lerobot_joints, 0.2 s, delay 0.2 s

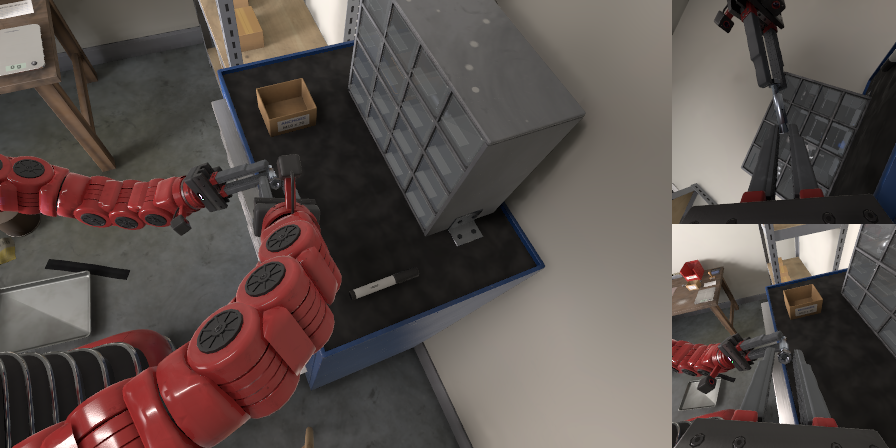R joints 44 31 -29 2 53 -26 124, 698 63 163, 10 80 -60, 95 -26 -19, 24. L joints -53 -4 32 15 -100 -17 -75, 696 123 113, 84 -29 47, 29 -49 -82, 12. Torso joints 732. Camera 628 -257 699, 23 38 -90, 93 -37 8
{"right_j1.pos": 44.3, "right_j2.pos": 31.3, "right_j3.pos": -29.0, "right_j4.pos": 1.7, "right_j5.pos": 53.1, "right_j6.pos": -26.2, "right_j7.pos": 123.6, "right_grip.pos": 29, "left_j1.pos": -53.2, "left_j2.pos": -4.2, "left_j3.pos": 32.2, "left_j4.pos": 15.1, "left_j5.pos": -100.4, "left_j6.pos": -17.2, "left_j7.pos": -74.8, "left_grip.pos": 15, "t1.pos": 732.2}

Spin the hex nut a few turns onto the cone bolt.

{"right_j1.pos": 42.6, "right_j2.pos": 28.6, "right_j3.pos": -28.1, "right_j4.pos": 4.7, "right_j5.pos": 45.6, "right_j6.pos": -28.1, "right_j7.pos": 104.5, "right_grip.pos": 29, "left_j1.pos": -53.3, "left_j2.pos": -4.2, "left_j3.pos": 32.1, "left_j4.pos": 15.1, "left_j5.pos": -100.5, "left_j6.pos": -17.3, "left_j7.pos": -74.7, "left_grip.pos": 0, "t1.pos": 732.9}
